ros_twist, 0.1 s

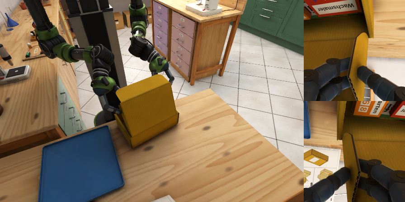R 533 -26 950, 72 31 -63, -40 92 -1, 0, tips 0 -12 145, 12 6 146, -12 3 144. L 493 183 945, 81 -12 -57, 15 99 1, 0, tips 0 11 145, 12 -8 146, -12 -3 144. Base. Camera 993 -71 1407, -68 26 -69, 39 92 -5

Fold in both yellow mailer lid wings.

right_twist: {linear: {x: -0.042, y: -0.012, z: -0.063}, angular: {x: 0.13, y: -0.22, z: 0.21}}
right_gripper: {position: 0.000}
right_thumb: {thumb_x: 0.000, thumb_y: 0.000, thumb_z: 0.000}
right_index: {index_x: 0.000, index_y: 0.000, index_z: 0.000}
right_middle: {middle_x: 0.000, middle_y: 0.000, middle_z: 0.000}
left_twist: {linear: {x: -0.047, y: -0.009, z: -0.059}, angular: {x: -0.04, y: -0.28, z: -0.20}}
left_gripper: {position: 0.000}
left_thumb: {thumb_x: 0.000, thumb_y: 0.000, thumb_z: 0.000}
left_index: {index_x: 0.000, index_y: 0.000, index_z: 0.000}
left_middle: {middle_x: 0.000, middle_y: 0.000, middle_z: 0.000}
cmd_vel: {linear: {x: 0.000, y: 0.000}, angular: {z: 0.00}}
